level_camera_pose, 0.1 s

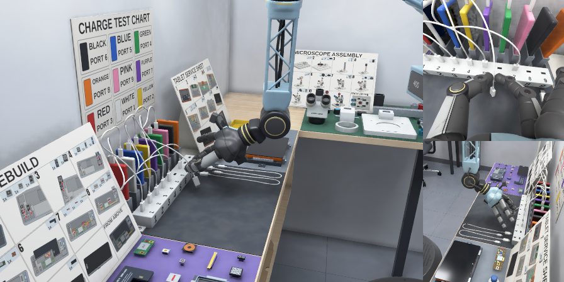R -50 493 1087, -81 56 18, 21 -1 98, 1, tips 0 -12 175, 30 124 157, 0 12 178, -30 124 157. Base. Camera 574, 0 36 93, 100 -1 0
R487623522419556518521499598001t500500500i500500500m500500500r500500500 B500500500

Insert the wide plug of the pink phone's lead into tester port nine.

R487625522419556517520500598000t500501499m500497499
